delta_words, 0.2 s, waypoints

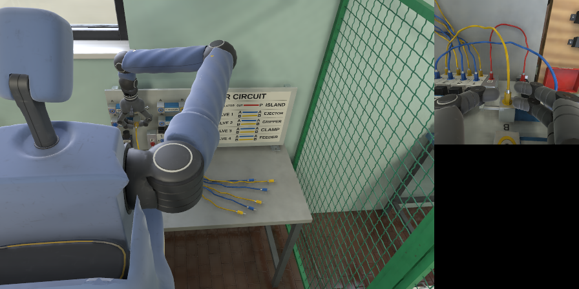R -341 1030 1235, 0 100 9, -100 1 -9, 23, tips 0 -24 158, 15 22 160, -15 22 160. Base. Camera 1289, 3 68 74, 100 -5 0

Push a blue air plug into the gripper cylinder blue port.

R right 25 up 11 near 20 cw 5t500500500i500500500m500500500 B500500500
